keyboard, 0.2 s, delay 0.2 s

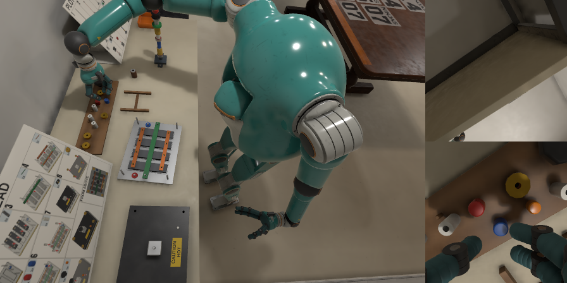R -372 718 603, 0 100 0, 46 0 89, 25, tips 0 -22 146, 12 20 147, -12 20 147. L 246 934 147, -98 -14 -11, 17 -58 -79, 126, tips 0 75 145, 12 -74 147, -12 -74 147. Base. Camera 1544, 10 86 49, 99 -12 0

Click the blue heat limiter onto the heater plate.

R> f15 x1
